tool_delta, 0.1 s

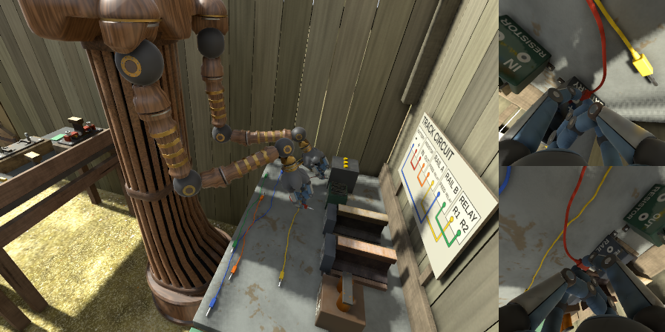R 268 744 825, 38 91 -20, 80 -42 -42, 0, tips 0 34 115, 14 0 179, 0 -8 140, -15 0 179. L 444 796 1125, 57 80 -17, -77 59 25, 0, tips 0 -35 115, 15 1 179, 0 8 140, -14 2 179. Base. Camera 860, 2 55 83, 100 -4 0

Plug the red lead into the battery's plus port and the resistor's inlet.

R500500501500500500500t500500505i490500495m500493489r509500495 L501491505517502500500t500500505i490499495m500506490r510499495 B500500500
